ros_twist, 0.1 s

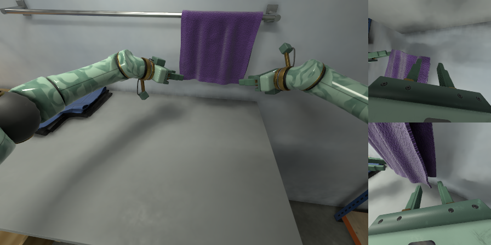R 813 -132 967, 68 61 -41, 67 -74 1, 40. L 814 128 969, 68 -61 -41, 67 75 0, 40. Base. Head 8 40. Camera 209 12 1252, 76 11 -64, 14 -99 0

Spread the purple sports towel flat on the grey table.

right_twist: {linear: {x: 0.000, y: 0.000, z: 0.000}, angular: {x: 0.00, y: 0.00, z: 0.00}}
right_gripper: {position: 0.040}
left_twist: {linear: {x: 0.007, y: -0.002, z: -0.001}, angular: {x: 0.00, y: 0.00, z: 0.00}}
left_gripper: {position: 0.040}
cmd_vel: {linear: {x: 0.000, y: 0.000}, angular: {z: 0.00}}
head: {pan: 0.00, tilt: 0.00}
